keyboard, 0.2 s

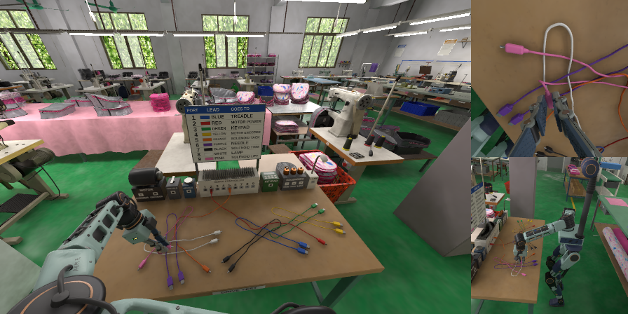R -299 662 356, 32 95 5, -14 0 99, 13. Base. Head -6 32. Camera 725, 0 53 85, 100 0 0

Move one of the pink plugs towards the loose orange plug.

> d5 f3 s3 e13 x13
